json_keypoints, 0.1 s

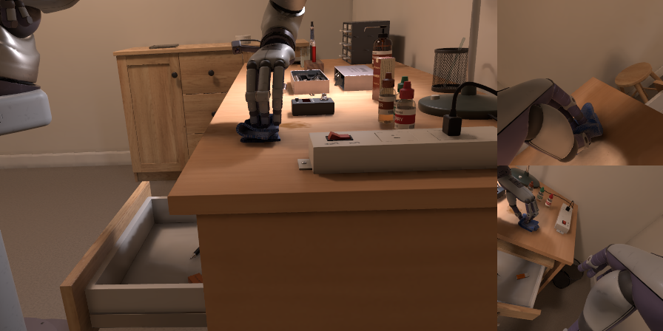R 477 137 960, 0 0 -100, 80 60 0, 106, tips 16 -12 136, 28 115 137, 5 116 138, -18 116 134. L 530 515 775, 26 -25 -93, -69 63 -37, 7, tips 17 -43 135, 24 -66 138, 6 -67 138, -13 -66 134. Camera 1140 126 942, -81 48 -32, 52 85 -5
{"right": {"points": [477.0, 137.3, 1079.8, 427.0, 99.3, 959.8, 527.1, 175.2, 959.7], "thumb": [16.4, -12.1, 135.7], "index": [28.4, 114.7, 137.3], "middle": [5.5, 115.7, 137.9], "ring": [-17.6, 115.8, 133.9]}, "left": {"points": [498.3, 545.6, 887.1, 520.5, 523.8, 770.4, 539.4, 506.6, 780.4], "thumb": [16.9, -42.7, 135.2], "index": [23.8, -66.4, 137.7], "middle": [5.5, -67.1, 137.6], "ring": [-13.1, -65.7, 133.8]}}

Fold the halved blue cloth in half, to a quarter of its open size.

{"right": {"points": [477.1, 137.2, 1079.8, 427.0, 99.3, 959.8, 527.2, 175.2, 959.8]}, "left": {"points": [501.8, 542.7, 889.5, 511.5, 532.1, 768.2, 543.4, 503.1, 781.7], "thumb": [16.9, -26.7, 137.2], "index": [24.8, -74.4, 137.7], "middle": [5.5, -74.1, 137.6], "ring": [-14.1, -73.7, 133.8]}}
